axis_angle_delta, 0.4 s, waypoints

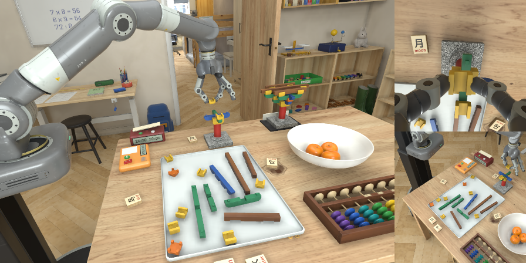R 759 144 210, 3 -1 -100, 97 -24 3, 24, tips 0 -25 175, 30 107 171, 0 22 178, -30 94 176. Base. Camera 276 -743 552, 37 81 -45, 89 -44 -7

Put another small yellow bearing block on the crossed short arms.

position: 1.5 0.7 -1.7; rotation: -0.14 -0.65 -0.74 0.9; gripper: 0.9; thumb: 0.0 1.6 -0.6; index: 0.0 0.2 0.0; middle: 0.0 -2.6 -1.1; ring: 0.0 0.0 0.0
base: 0.0 0.0 0.0
